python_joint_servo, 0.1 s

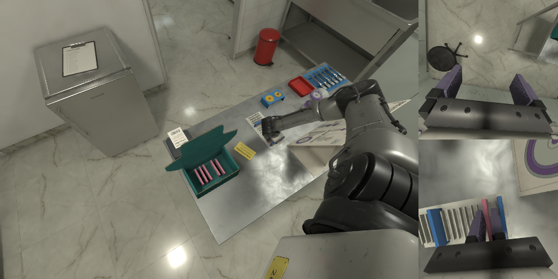R joints 0 71 -55 84 40 -60 149, 206 -635 37, -21 -46 -87, -91 41 0, 13. L joints 42 113 -40 131 -73 66 7, 321 452 507, 23 -14 -96, -31 -95 6, 94. Torso joints 602. Base. Head -54 62. Camera 198 -52 873, 28 -38 -88, -81 -59 0
right.servo_j([-0.006, 1.245, -0.952, 1.474, 0.696, -1.047, 2.595])
right.gripper.move(0.013)
left.servo_j([0.727, 1.964, -0.694, 2.292, -1.278, 1.159, 0.129])
left.gripper.move(0.094)
torso.move(0.602)
base.move(0.000, 0.000, 0.000)
head.move(-0.940, 1.074)

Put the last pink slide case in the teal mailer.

right.servo_j([-0.007, 1.245, -0.952, 1.475, 0.696, -1.047, 2.596])
right.gripper.move(0.000)
head.move(-0.938, 1.074)
